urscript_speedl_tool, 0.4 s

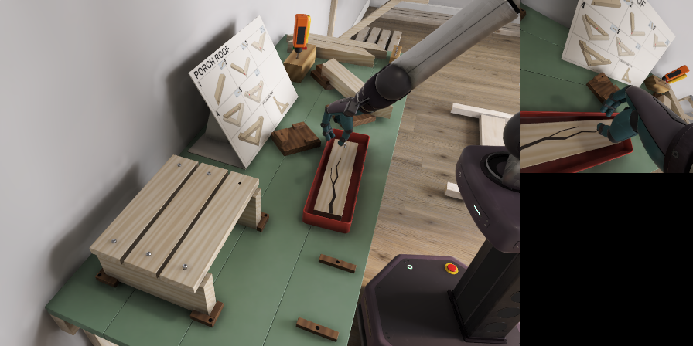R 203 618 816, 0 100 0, -66 0 75, 20, tips 15 29 124, 23 65 125, 7 64 125, -10 40 66, -22 39 60. Base. Camera 721, 0 67 74, 100 0 0

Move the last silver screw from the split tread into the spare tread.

speedl(in_tool([-0.145, 0.026, 0.076, 0.00, 0.00, 0.15]), a=5)
rq_move(201)
set_thumb([0.000, 0.000, 0.000])
set_index([0.000, 0.000, 0.000])
set_middle([0.000, 0.000, 0.000])
set_ring([0.000, 0.000, 0.000])
set_little([0.000, 0.000, 0.000])
set_base([0.000, 0.000, 0.000])
